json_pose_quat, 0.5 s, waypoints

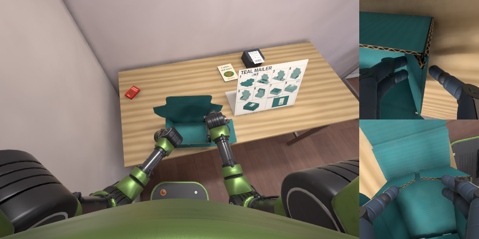R 462 -175 870, -3 -5 -100, -99 10 2, 65, tips 0 -40 144, 12 41 145, -12 43 147. L 432 68 828, 38 -15 -91, 3 99 -15, 32, tips 0 24 144, 12 -26 146, -12 -24 145. Base. Head 0 64. Camera 91 0 1747, 44 0 -90, 0 -100 0
{"right": {"position": [0.462, -0.175, 0.870], "rotation": [0.027, 0.669, -0.742, 0.011], "gripper": 0.065, "thumb": [0.000, -0.040, 0.144], "index": [0.012, 0.041, 0.145], "middle": [-0.012, 0.043, 0.147]}, "left": {"position": [0.432, 0.068, 0.828], "rotation": [0.195, 0.001, 0.978, -0.079], "gripper": 0.032, "thumb": [0.000, 0.024, 0.144], "index": [0.012, -0.026, 0.146], "middle": [-0.012, -0.024, 0.145]}, "base": [0.000, 0.000, 0.000], "head": [-0.001, 1.117]}

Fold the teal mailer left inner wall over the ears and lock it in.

{"right": {"position": [0.457, -0.175, 0.858], "rotation": [0.038, 0.669, -0.742, 0.001], "gripper": 0.073, "thumb": [0.000, -0.044, 0.146], "index": [0.012, 0.046, 0.147], "middle": [-0.012, 0.042, 0.146]}, "left": {"position": [0.431, 0.077, 0.820], "rotation": [0.283, 0.008, 0.957, -0.069], "gripper": 0.017, "thumb": [0.000, 0.016, 0.143], "index": [0.012, -0.016, 0.145], "middle": [-0.012, -0.017, 0.145]}}
